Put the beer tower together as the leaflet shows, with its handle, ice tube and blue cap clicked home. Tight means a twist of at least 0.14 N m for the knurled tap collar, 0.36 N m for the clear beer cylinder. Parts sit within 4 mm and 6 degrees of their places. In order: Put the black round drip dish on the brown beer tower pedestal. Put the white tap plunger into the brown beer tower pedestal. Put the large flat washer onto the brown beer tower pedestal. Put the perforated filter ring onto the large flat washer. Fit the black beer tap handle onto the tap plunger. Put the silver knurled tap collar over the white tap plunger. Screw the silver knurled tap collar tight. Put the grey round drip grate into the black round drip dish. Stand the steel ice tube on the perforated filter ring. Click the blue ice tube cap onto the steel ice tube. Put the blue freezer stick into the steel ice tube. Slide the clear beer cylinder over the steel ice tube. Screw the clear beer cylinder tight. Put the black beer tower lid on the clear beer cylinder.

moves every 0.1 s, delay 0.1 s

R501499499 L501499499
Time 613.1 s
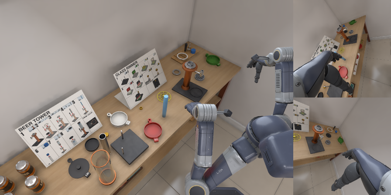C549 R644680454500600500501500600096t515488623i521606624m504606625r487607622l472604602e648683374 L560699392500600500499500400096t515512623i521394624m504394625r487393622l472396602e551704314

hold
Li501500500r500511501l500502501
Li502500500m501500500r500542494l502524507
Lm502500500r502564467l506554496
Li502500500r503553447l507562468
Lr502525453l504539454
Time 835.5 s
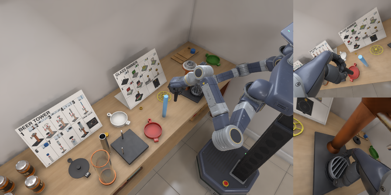C549 R599784519500600500473500596079t515500624i524593626m506593625r489542556l478542551e677739528 L542701438500600500587500451015t516469624i525440625m507439625r490457556l478458551e583677353

Rt500492500i500508500m500509500r500499502l500499501
Ri500505500m500509500r500498506l501497503
Ri500505500m500506500r500499505l500499504
Rt500498500r500499503l501498504
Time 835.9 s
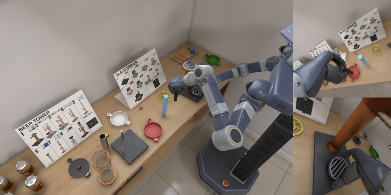C549 R599784519500600500473500596094t515492624i524601626m506601625r490541558l478541552e677739528 L542701438500600500587500451015t516469624i525440625m507439625r490457556l478458551e583677353

Rr500500502l501499506
hold
Rr500500502
Rr500500502
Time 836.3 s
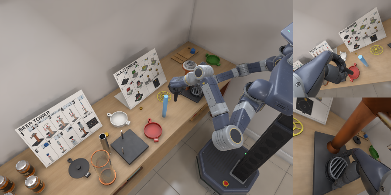C549 R599784519500600500473500596096t515491624i524603625m506603625r490540562l479539558e677739528 L542701438500600500587500451015t516469624i525440625m507439625r490457556l478458551e583677353

Rr500500502
Rr500500502
R501496499r500500502 L505499504500501500500
R502489496 L510498512500502500500
R504486489 L517498522500505500500
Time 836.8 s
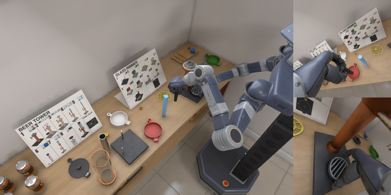C549 R599784519500600500473500596096t515490624i524603625m506603625r490540565l479539559e676739528 L542701438500600500587500450015t516469624i525440625m507439625r490457556l478458551e583677353

R506488481 L523499532500507500500e483491518
R510492476 L527500539500508501500e480487523
R515494475500499500500 L530501542500510500500e478487529
R523494487500498500500 L532500543500510500500e473497537
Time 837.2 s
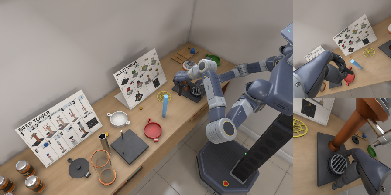C549 R601779511500600500473500596096t515490624i524603625m506603625r490540566l479539559e675739526 L551701452500600500581500442015t516469624i525440624m507439625r490457556l478458551e576673361

R532494507500497500500 L532500544500510500500e471503544
R538493523e539505514 L531500545500510500500e472507549
R540493527e543503514 L530499545500510500500e476509553
R541497526500501499500e545502510 L531499545501510500500e481507554
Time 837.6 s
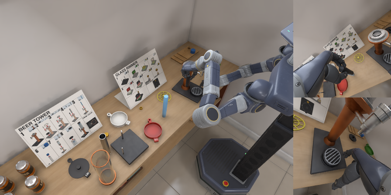C549 R614776513499600500470500595096t515490624i524603625m506603625r490540566l479539559e686742529 L564701471500600500571500430015t516469624i525440624m507439625r490457556l478458551e564672379

R542503523500502499500e548501506 L530499544501510500500
R540506520500502500500e547499504 L530500543500511500500
R535507517e542496504 L530501543500511500500t504467486m499517491e496499552
R528505513500501499500e532493504 L531501544501510500500e499502552
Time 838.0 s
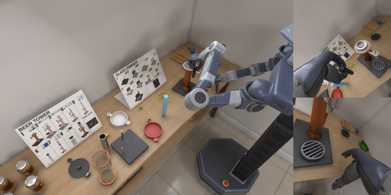C549 R631777523499600500472500596096t515490624i524603625m506603625r490540566l479539559e707742532 L577701491500600500559500419015t516469624i525440624m507439625r490457556l478458551e558672402

R519503509 L531501544501510500500
R511501505 L528500540501509501500
R505500502 L525499535501508500500
L521500527500507500500
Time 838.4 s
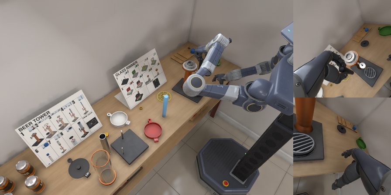C549 R640778528500600500473500596096t515490624i524603625m506603625r490540566l479539559e718740534 L590702510500600500547500412015t516469624i525440624m507439625r490457556l478458551e559672424

L515503517500505500500e506498519
L509503509501503500500
hold
L501500499
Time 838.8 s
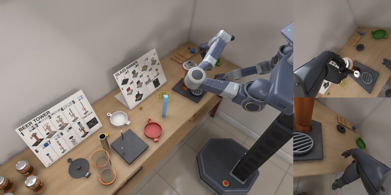C549 R640778528500600500473500596096t515490624i524603625m506603625r490540566l479539559e718739534 L597703520500600500539500408015t516469624i525440624m507439625r490457556l478458551e562671434

hold
hold
hold
L503504498
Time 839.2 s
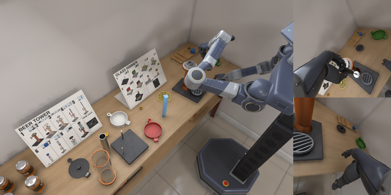C549 R640778528500600500473500596096t515490624i524603625m506603625r490540566l479539559e718740534 L597703520500600500539500408015t516469624i525440624m507439625r490457556l478458551e562672434

L505508496501500501500
L505509497
L503508498
L502507499
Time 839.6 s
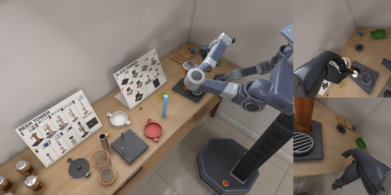C549 R640778528500600500473500596096t515490624i524603625m506603625r490540566l479539559e718740534 L598706519499600501539501408015t516469624i525440624m507439625r490457556l478458551e561673433

L501506499
hold
hold
hold
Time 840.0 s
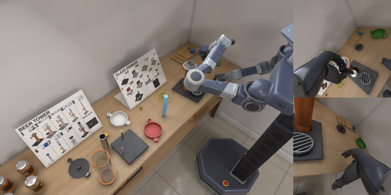C549 R640778528500600500473500596096t515490624i524603625m506603625r490540566l479539559e718740534 L598709519499600501539501408015t516469624i525440624m507439625r490457556l478458551e561675434

L500503499
L500507499
L500509498
L501509498
L501508499
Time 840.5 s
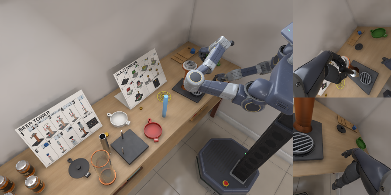C549 R640778528500600500473500596096t515490624i524603625m506603625r490540566l479539559e718740534 L598711519499600501539501408015t516469624i525440624m507439625r490457556l478458551e561676433

L501511499500500500500
hold
L500510498t503466484i496514495m498515493e500501499
hold
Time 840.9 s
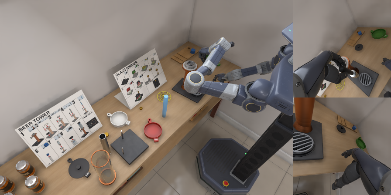C549 R640778527500600500473500596096t515490624i524603625m506603625r490540566l479539559e718739534 L599712519499600503539503408015t516469624i525440624m507439624r490457556l478458551e561677433

hold
hold
L499502498498500500500
L499495498497500500500
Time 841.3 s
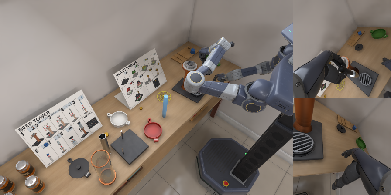C549 R640778528500600500473500596096t515490624i524603625m506603625r490540566l479539559e718740534 L599712519499600503539503408014t515468624i523439625m505438624r490457556l478458551e561676433

L500495499
hold
L502497498
hold
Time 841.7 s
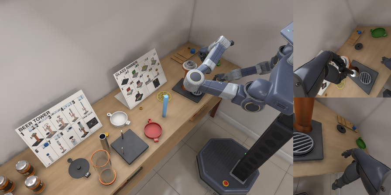C549 R640778528500600500473501596096t515490624i524603625m506603625r490540566l479539559e718740534 L598711519499600500539500408015t515468624i523439625m505438625r490457556l478458551e561675433

hold
L500499499
L500500499t502475490i498512496m500513495
Lt501491498i499504499m500504499
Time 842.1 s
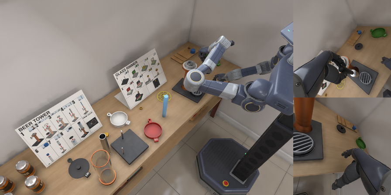C549 R640778528500600500473500596096t515490624i524603625m506603625r490540566l479539559e718740534 L598711519499600500539501408015t515468624i523439625m505438625r490457556l478458551e561675433

L501500498t500501500i500499500m500499500
Lt500502500i500498500m500498500
Lt500503500i500497500m500497500
Lt500503500i500496500m500496500
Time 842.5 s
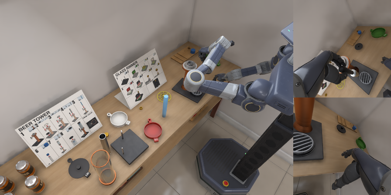C549 R640778528500600500473500596096t515490624i524603625m506603625r490540566l479539559e718740534 L598711519499600500539501408019t515470624i524437625m505436625r490457556l478458551e561676433

Lt500513500i500488500m500488500r500502504l500502504
Lt500511500m501489500r500501503l500501503
Lr500502507l501502506
L500500499r500500504
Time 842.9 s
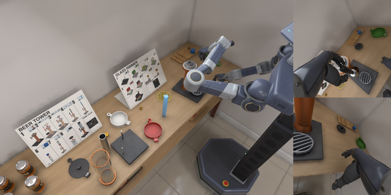C549 R640778528500600500473500596096t515490624i524603625m506603625r490540566l479539559e718740534 L598711519499600500539500408038t515480624i524427625m505426625r490458559l478460553e561676433

Lr500500504l500500503
Lr500500502l500500502
Lr500500502l500500502
hold
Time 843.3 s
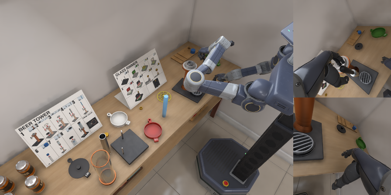C549 R640778528500600500473500596096t515490624i524603625m506603625r490540566l479539559e718740534 L598711519499600500539500408044t515483624i524424625m506424625r490459564l478461558e561676433

Lr500501502
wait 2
R506495506 L501490499
R512490515501498500500 L501481499
R517485524501496501500 L502475500e503485502
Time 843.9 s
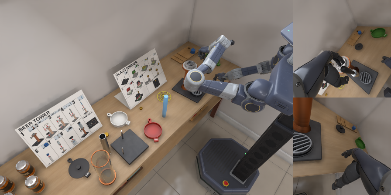C549 R642777530500600500472500596096t515490624i524603625m506603625r490540566l479539559e719739534 L598708519499600500539500408044t515483624i524424625m506424625r490460566l478461559e561675434

R522482531500495500500 L500474499t500504500i500495500m500496500
R525479536500494500500 L490482496500498500500t500507500i500493500m500493500
R526477539500494500500e544466503 L480493492500496499500
R527476538500494500500e543465499 L479501493500497499500
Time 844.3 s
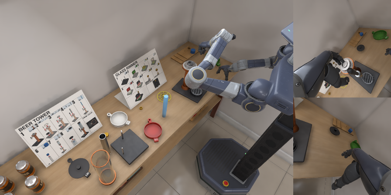C549 R651769545500600500465500593096t515490624i524603625m506603625r490540566l479539559e735729537 L595700518499600500541500409053t515487624i524419625m506419625r490460566l478461559e562670433

R527475537500494500500e540467493 L484504497500498499500
R529477537500493500500e538468488 L492503499
R530480537500493500500e535470485 L498500499
R529484534500494501500e528474484
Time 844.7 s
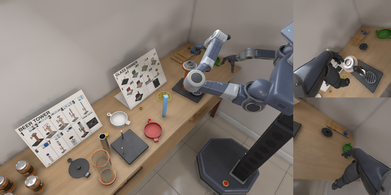C549 R664759562500600500455500589096t515490624i524603625m506603625r490540566l479539559e753714535 L590701517501600500543500410058t515490624i524417625m506417625r490460566l478461559e560672429

R525487530501495501500e520478487
R518491522501497500500 L500500498
R511494513500498500500
R505496506
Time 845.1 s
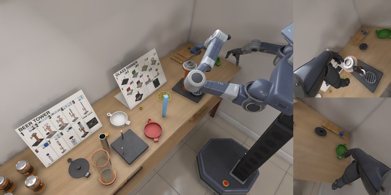C549 R673754574500600500449500586096t515490624i524603625m506603625r490540566l479539559e763704529 L590701517501600500543500410058t515490624i524417625m506417625r490460566l478461559e560672429

hold
hold
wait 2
R500500498
R499500497 L500499498
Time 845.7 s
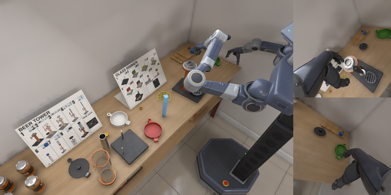C549 R674753575499600500449500586096t515490624i524603625m506603625r490540566l479539559e764703528 L590701517501600500543500410058t515490624i524417625m506417625r490460566l478461559e560672429

hold
hold
hold
B503501503
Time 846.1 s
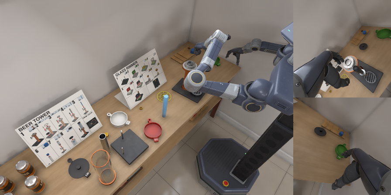C549 R674754574500600500449500586096t515490624i524603625m506603625r490540566l479539559e763704528 L590701517501600500543500410058t515490624i524417625m506417625r490460566l478461559e560672429

B512503511
B524506523
B535509534
B543512542
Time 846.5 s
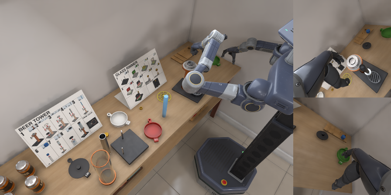C549 R662753577499600500445499583096t515490624i524603625m506603625r490540566l479539559e755704534 L581700516500600500548500412058t515490624i524417625m506417625r490460566l478461559e556672427

B548513546
L499500498500500500500 B548513546
B544512543
B537510537
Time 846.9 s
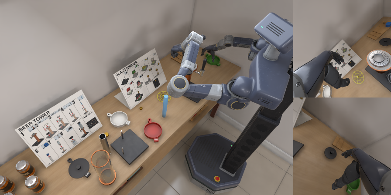C549 R621754583500600500434500575096t515490624i524603625m506603625r490540566l479539559e722704553 L549701511501600500560499420058t515490624i524417625m506417625r490460566l478461559e539672420

B527507527
B515504515
hold
L504498499
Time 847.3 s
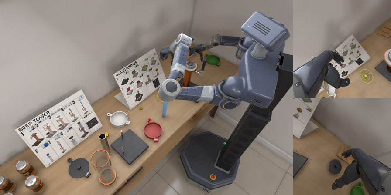C549 R601754583500600500429500570096t515490624i524603625m506603625r490540566l479539559e701704561 L535701506501600500565499424058t515490624i524417625m506417625r490460566l478461559e530671414

hold
hold
hold
hold
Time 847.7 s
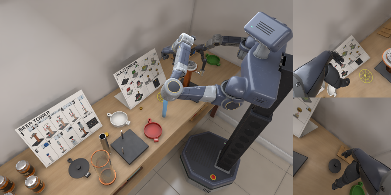C549 R603754583499600500429500570096t515490624i524603625m506603625r490540566l479539559e701704561 L536701506500600500565500424058t515490624i524417625m506417625r490460566l478461559e530672414

hold
hold
hold
hold
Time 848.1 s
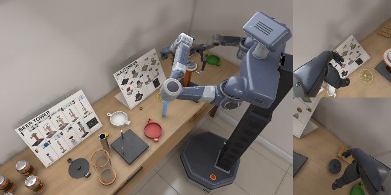C549 R603754583499600500429500570096t515490624i524603625m506603625r490540566l479539559e701704561 L536701506500600500565500424058t515490624i524417625m506417625r490460566l478461559e530672414

L494502492500498500500
L487504484500497500500
L480506474500495500500
L474507467500493500500e502507469
